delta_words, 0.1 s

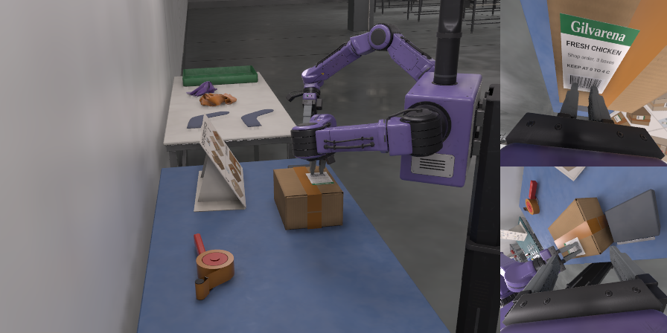R 199 564 1923, -15 77 -62, 18 64 75, 94. L 214 680 1769, -4 91 42, -99 0 -10, 22. Base. Camera 822, -1 35 94, 100 4 0

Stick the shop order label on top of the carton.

R left 2 down 1 away 2 tipaway 0 open 1 L left 1 down 6 away 1 tipaway 0 open 1 B500500500
